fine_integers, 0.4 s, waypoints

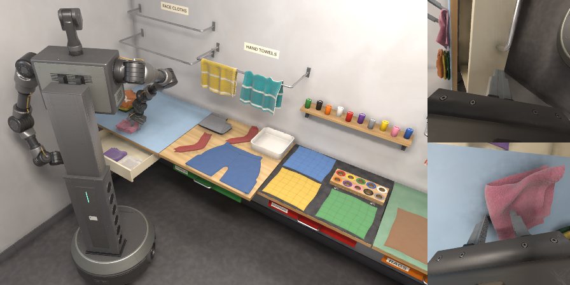R 470 -89 802, 17 28 -95, 24 92 31, 45. L 209 180 709, 71 -50 -50, -43 26 -86, 0. Base. Camera -1396 -762 2112, 80 6 -60, 9 -100 3
47026,-8874,80232,4073,29500,4526,4485,20883,18025,70883,-11408,21073,-12313,0,0,0,0

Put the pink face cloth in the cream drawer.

47252,-8294,79997,4071,29528,4463,3910,20891,18016,70869,-11412,21074,-12319,147,-2,0,2
